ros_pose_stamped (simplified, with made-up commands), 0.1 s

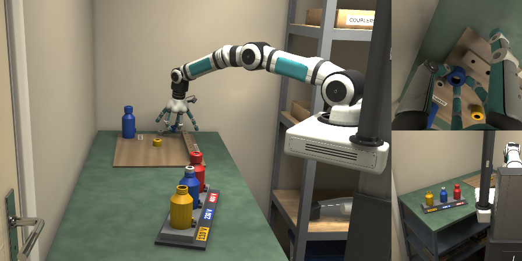R 829 -158 54, 17 -11 -98, -34 93 -16, 33, tips 0 -24 146, 94 -31 143, 15 20 146, -15 20 146, -94 -30 144. Base. Camera -265 1391 581, 51 -81 -27, -84 -55 4
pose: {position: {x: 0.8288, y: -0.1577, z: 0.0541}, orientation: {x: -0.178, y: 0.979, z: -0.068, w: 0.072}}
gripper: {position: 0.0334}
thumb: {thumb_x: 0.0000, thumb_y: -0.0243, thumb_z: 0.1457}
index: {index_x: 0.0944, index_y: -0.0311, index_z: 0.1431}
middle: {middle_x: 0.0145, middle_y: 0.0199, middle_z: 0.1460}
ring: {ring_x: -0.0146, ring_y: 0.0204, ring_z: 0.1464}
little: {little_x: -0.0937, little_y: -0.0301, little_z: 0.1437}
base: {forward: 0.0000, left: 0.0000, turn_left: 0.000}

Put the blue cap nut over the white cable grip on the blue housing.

pose: {position: {x: 0.8040, y: -0.1283, z: 0.0821}, orientation: {x: -0.178, y: 0.979, z: -0.068, w: 0.072}}
gripper: {position: 0.0184}
thumb: {thumb_x: 0.0000, thumb_y: -0.0053, thumb_z: 0.1357}
index: {index_x: 0.0940, index_y: -0.0310, index_z: 0.1433}
middle: {middle_x: 0.0030, middle_y: 0.0053, middle_z: 0.1365}
ring: {ring_x: -0.0030, ring_y: 0.0047, ring_z: 0.1360}
little: {little_x: -0.0935, little_y: -0.0300, little_z: 0.1438}
